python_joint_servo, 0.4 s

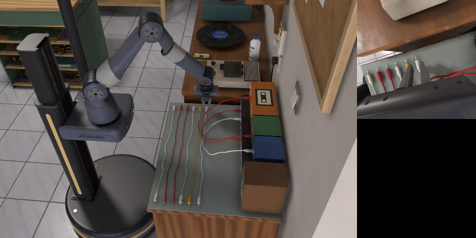R joints -14 51 83 26 44 -94, 530 187 53, 0 31 -95, 100 0 0, 18. Torso joints 476. Base. Camera 614 -1123 1154, -13 72 -68, 99 13 -5
arm.servo_j([-0.244, 0.896, 1.450, 0.447, 0.771, -1.644])
arm.gripper.move(0.018)
torso.move(0.476)
base.move(0.000, 0.000, 0.000)

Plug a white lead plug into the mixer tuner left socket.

arm.servo_j([-0.242, 0.944, 1.449, 0.474, 0.730, -1.679])
